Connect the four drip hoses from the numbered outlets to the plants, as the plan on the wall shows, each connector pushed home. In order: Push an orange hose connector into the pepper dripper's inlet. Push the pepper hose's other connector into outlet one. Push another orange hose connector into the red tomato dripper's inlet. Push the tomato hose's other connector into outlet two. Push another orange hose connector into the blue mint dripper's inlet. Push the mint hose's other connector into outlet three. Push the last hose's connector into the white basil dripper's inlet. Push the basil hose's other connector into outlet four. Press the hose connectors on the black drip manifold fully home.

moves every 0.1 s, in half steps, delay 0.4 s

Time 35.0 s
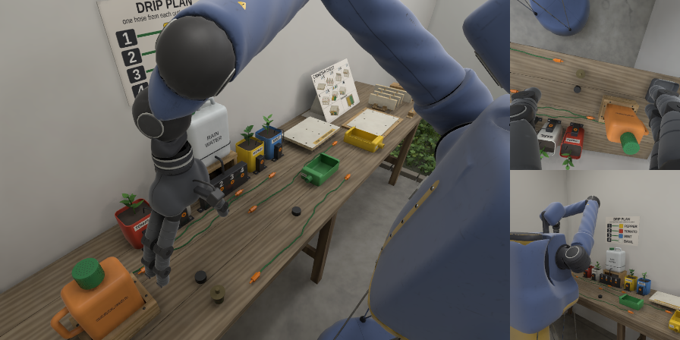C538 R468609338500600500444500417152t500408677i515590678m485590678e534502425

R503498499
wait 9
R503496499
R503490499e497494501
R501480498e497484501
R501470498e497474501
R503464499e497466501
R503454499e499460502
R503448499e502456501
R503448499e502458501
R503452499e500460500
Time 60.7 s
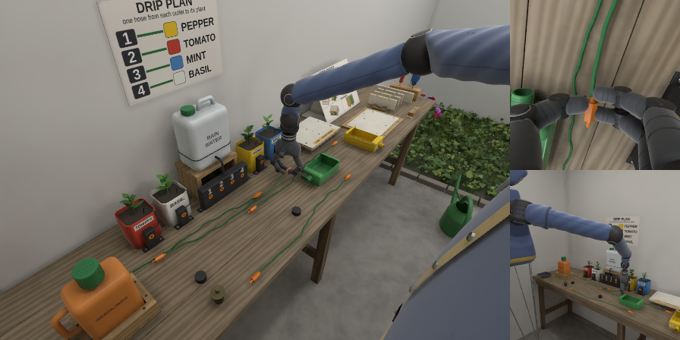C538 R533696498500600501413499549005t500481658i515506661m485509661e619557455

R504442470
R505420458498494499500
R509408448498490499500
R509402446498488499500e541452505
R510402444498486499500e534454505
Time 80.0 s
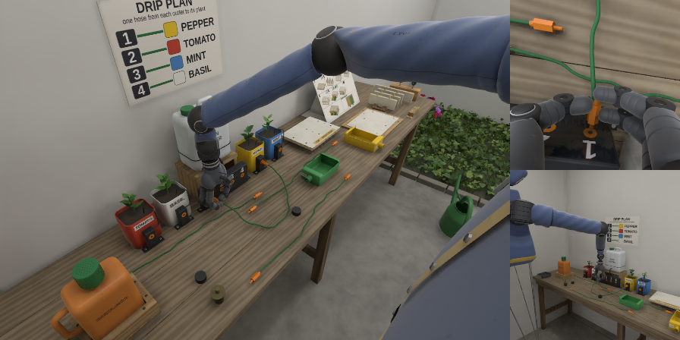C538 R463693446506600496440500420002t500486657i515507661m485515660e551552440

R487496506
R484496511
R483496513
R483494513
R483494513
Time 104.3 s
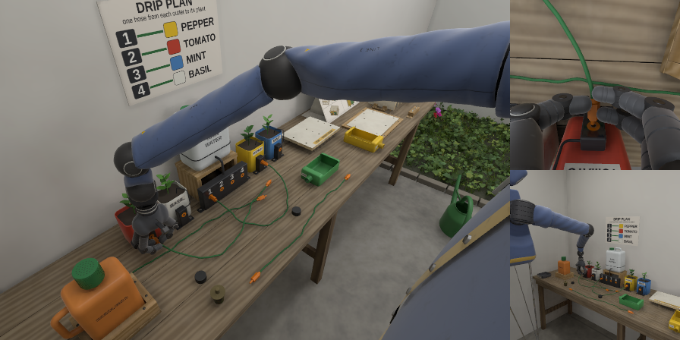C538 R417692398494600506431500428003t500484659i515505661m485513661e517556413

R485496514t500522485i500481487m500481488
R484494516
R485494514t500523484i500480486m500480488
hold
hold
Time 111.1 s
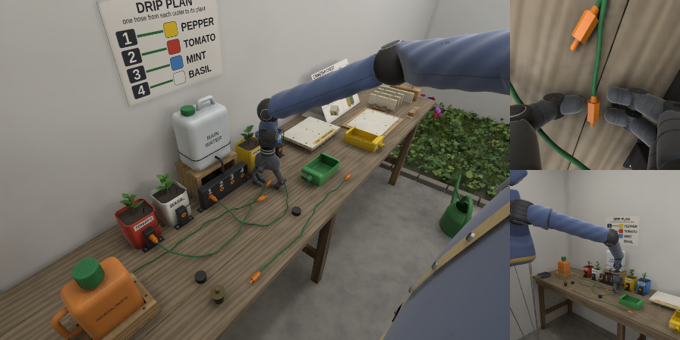C538 R511705484500600500411500546023t500477658i515522660m485523659e599563453

Rt500503500i500495500m500495500
Rt500504500i500495500m500495500
Rt500498500i500495500m500501500
Ri500495500
Rt500500499i500499500m500499500
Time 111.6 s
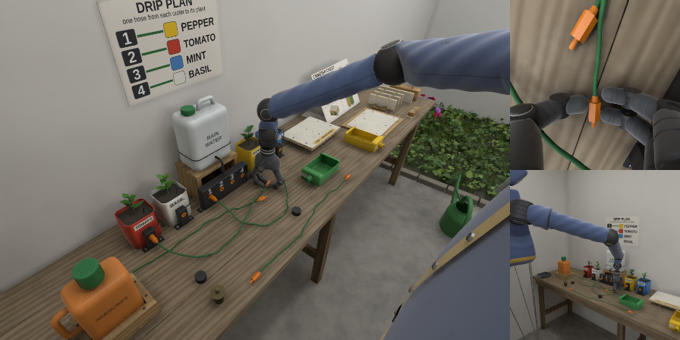C538 R512705484500600500411500546013t500481659i515516660m485517660e599563453

Rt500509496i500495497m500492497
Rt500518491i500489493m500486493
Rt500522487i500484490m500482490
hold
R501490498
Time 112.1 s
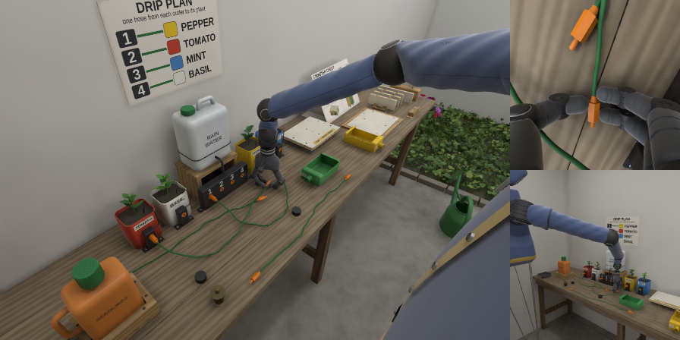C538 R511705485500600500411500546010t500481658i515511660m485516660e599563453

R501482498i500483490
R501470498t500517490i500486492m500484492
R501462496t500514492i500488494m500487494e500478506
R499462497e496480505
R498470499m500486494
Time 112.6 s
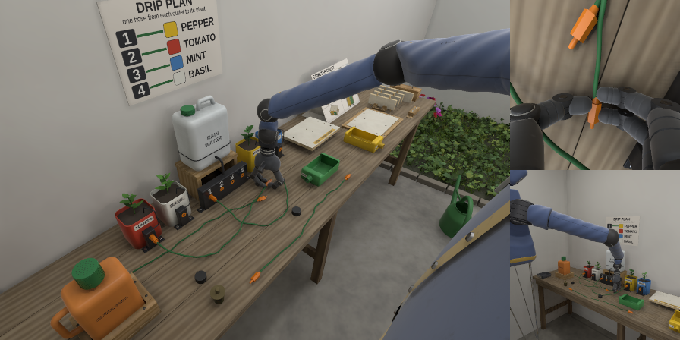C538 R512704485500600500411500546005t500485657i515511659m485514659e600563453

R501484498
R501492498
hold
hold
hold
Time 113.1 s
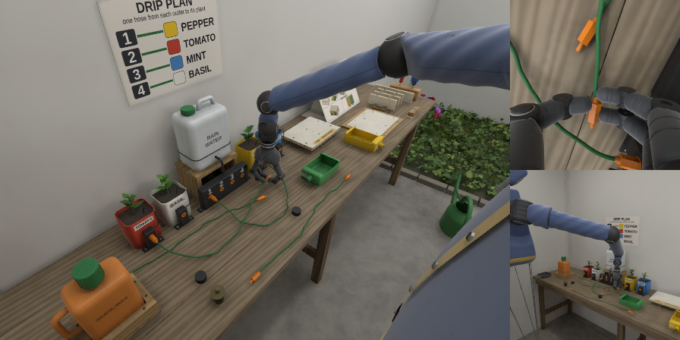C538 R512697484500600500411500546006t500485658i515511660m485515660e602558454

hold
R501494496
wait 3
R490470491500496500500
R481444481500492500500
R473428472500480500500t500516490i500486492m500485492
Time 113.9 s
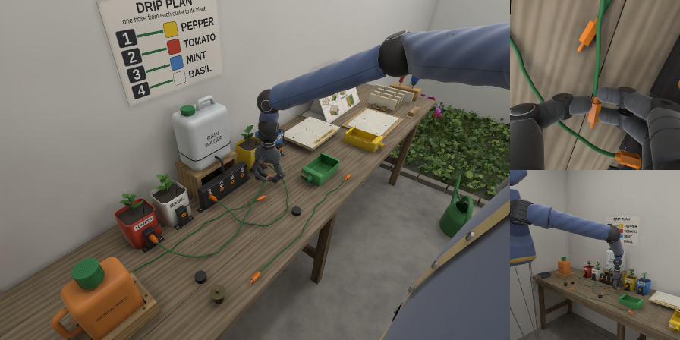C538 R512696484500600500411500546006t500485658i515511660m485515660e602558454

R471430465500468500500
R469432465500462500500e475458506
R469438465501462498500t500518489i500485491m500483491
R469440465501462498500t500519488i500483490m500482490
R470444463498462499500t500520486m500481489
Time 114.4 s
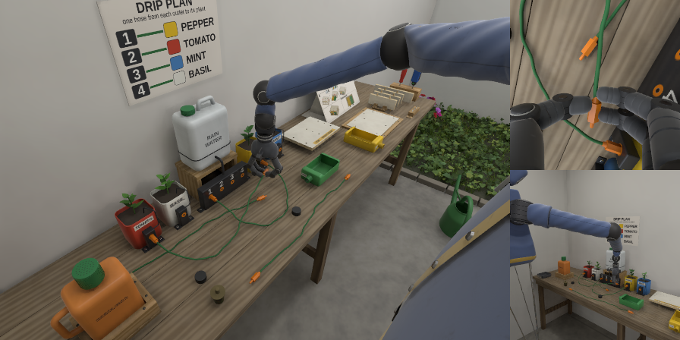C538 R507685480500600500407500536005t500485658i515511660m485514660e602553455

R468452462498462499500t500518489i500484491m500482491
R468460462498462499500t500520487i500483490m500481490
R468470462500462500500
R467478460500462500500m500481489
R466492457501462498500e456490492
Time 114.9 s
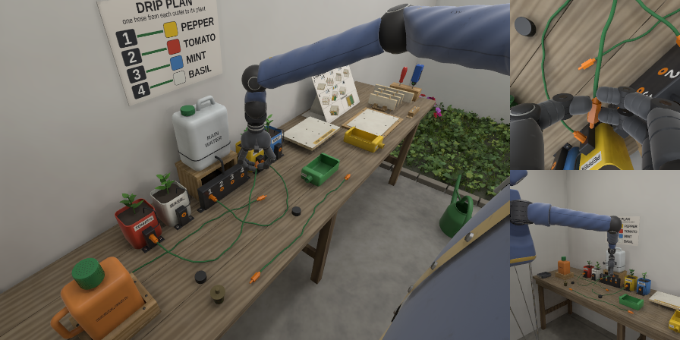C538 R499670471500600500400500501005t500485658i515511660m485514660e598542457

R464506457498462499500e453496491
R462516456498462499500
R464524461500462500500
R462530467500462500500t500519489i500484491m500483491
R464538476500462500500t500520487i500483490m500481490
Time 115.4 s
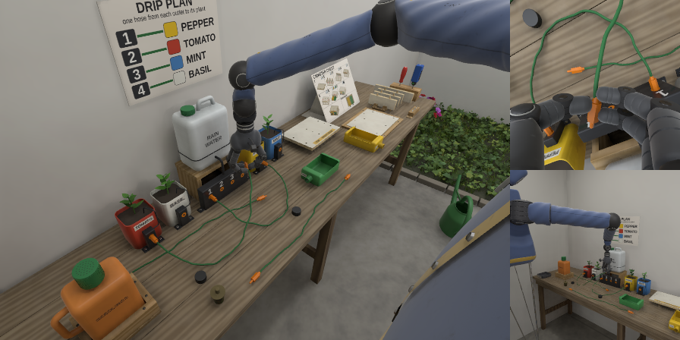C538 R489666460500600500407500462005t500485658i515511660m485514660e587537455

R466550489500464500500m500481489
R468562502500466500500i500482489
R472564510500474500500e449534477
R479562512500482500500e457534478
R485558508499488502500e468538481
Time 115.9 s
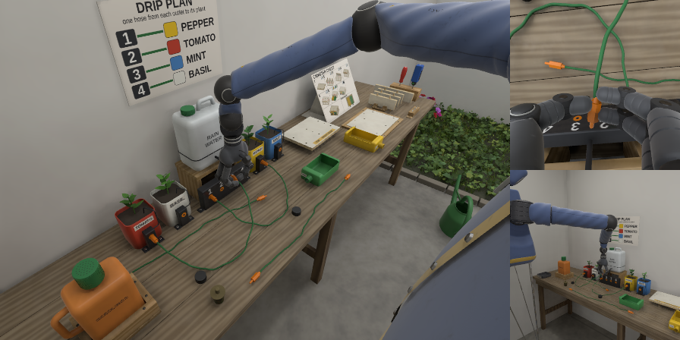C538 R480674454501600499424500435005t500485658i515511660m485514660e577540453

R490548505
R497524503502498501500
R500504500t500519488i500484490m500482490
R499496497t500518489i500485491m500483491
Rt500515491i500487493m500486493
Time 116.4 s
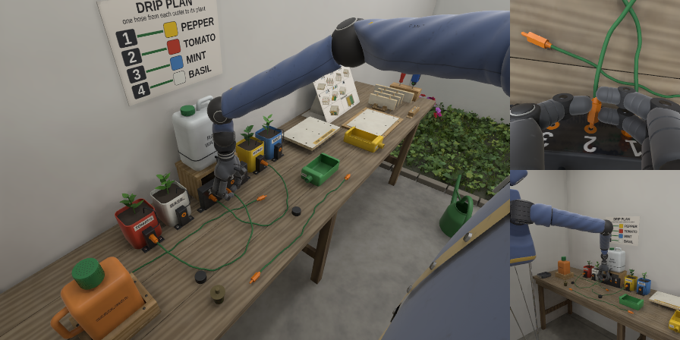C538 R473692456502600498438500421005t500485658i515511660m485514660e565548447

hold
hold
R498496499501498503500
R496496501
R494496504
R492496506
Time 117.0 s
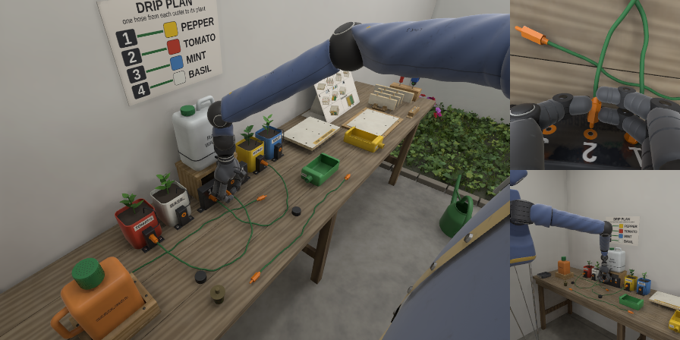C538 R473694457502600499439500421005t500485658i515511660m485514660e564551446

R489496507
R490496505
R493494502
R494494504t500517489i500485491m500484491
R492494506t500519488i500484490m500482490
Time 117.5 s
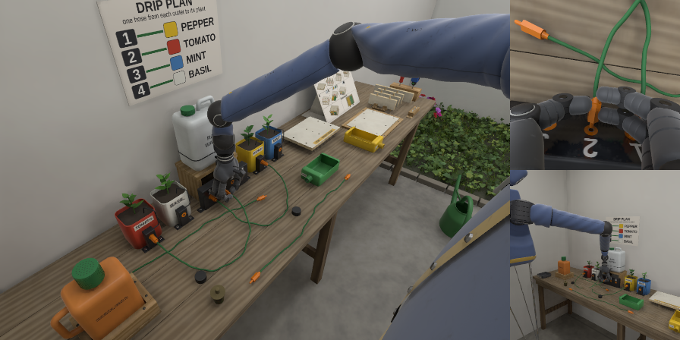C538 R472694459501600499439500421005t500485658i515511660m485514660e563551446

R487494508t500521486i500482489m500480489
R486492510
R484492511
R484492511
R489492509
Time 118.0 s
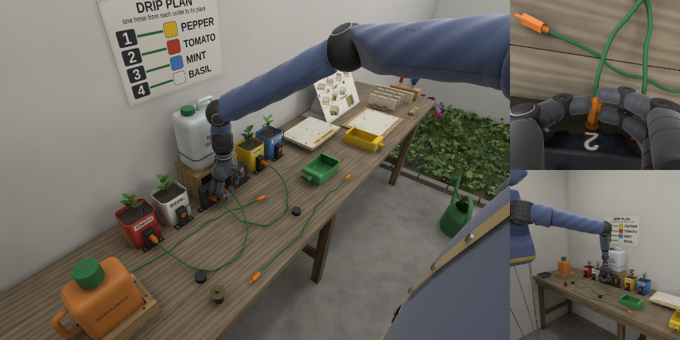C538 R470693460501600499439500420005t500485658i515511660m485514660e561551445

R489492507
hold
R495494503
R498496499
R498496499
R498496499
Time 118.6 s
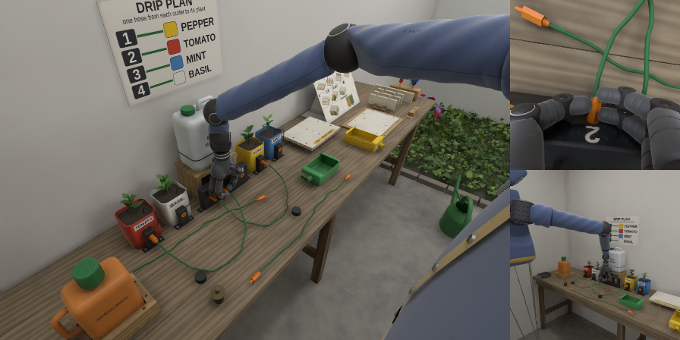C538 R469693461501600499439500421005t500485658i515511660m485514661e560551444

hold
hold
Rt500519488i500484491m500482490
Rt500510494i500493495m500491494
Rt500500499i500503499m500500498
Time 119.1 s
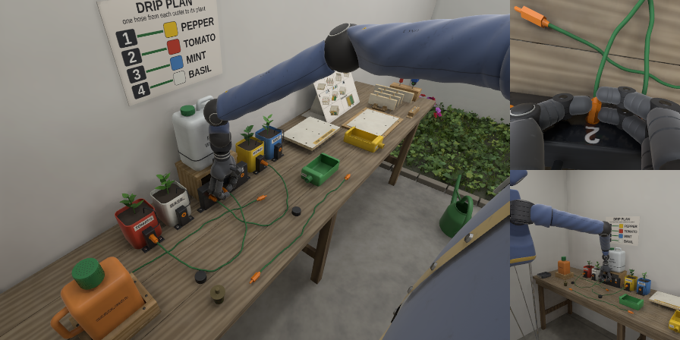C538 R469693461501600499439500421005t500485658i515511660m485514661e560551445

Rt500496501i500507500m500504499
Rt500496501i500507500
R499496497t500496501m500503500
Rt500498500i500502500
hold
R501484496t500494500i500506500m500510500
R504462493m500511500
R518448491500508500500m500510500
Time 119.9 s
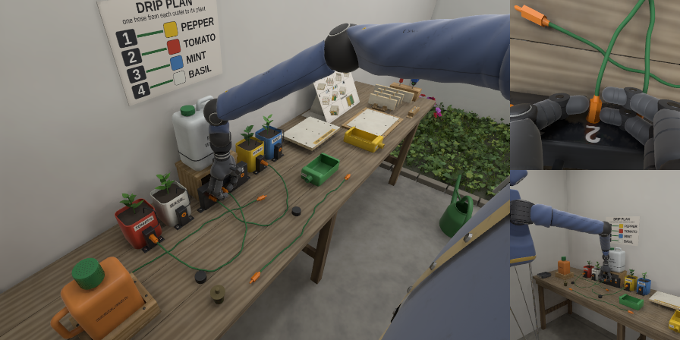C538 R469693461500600499439500421016t500480659i515519660m485517660e561551445

R538448487500522500500m500501500e543476522
R547460486500532500500e548484522
R541474490498536499500m500497500
R532488493499538497500
R525494495499538497500
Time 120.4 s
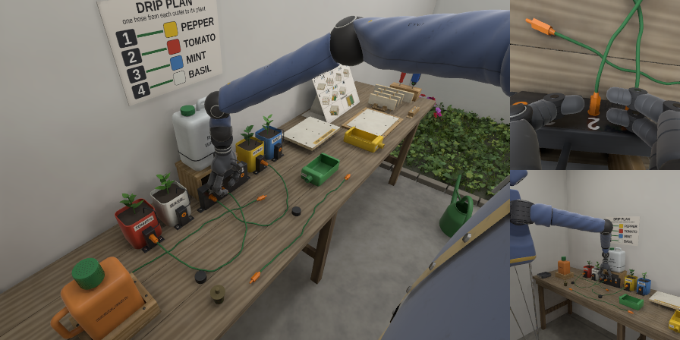C538 R473684460500600500434500425030t500474658i515525660m485528660e567546449

R518494497500538500500
R517494499500538500500
R517494499500538500500
R515496499500538500500
R513498500502538501500e510512501
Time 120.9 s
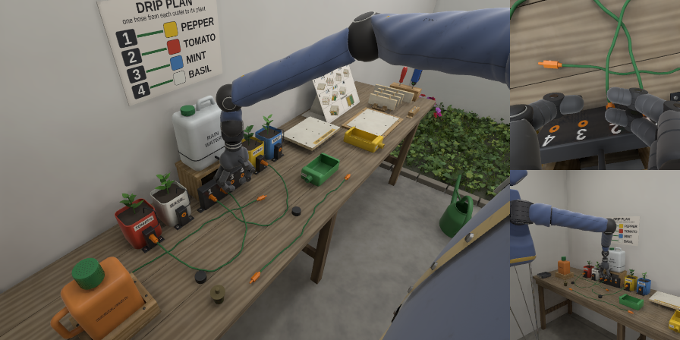C538 R481681458500600500412500453029t500474659i515525660m485525660e578546452

R515498501502538501500
R515496501500538500500
R515498501500538500500
R513498500500538500500
R513498500500538500500
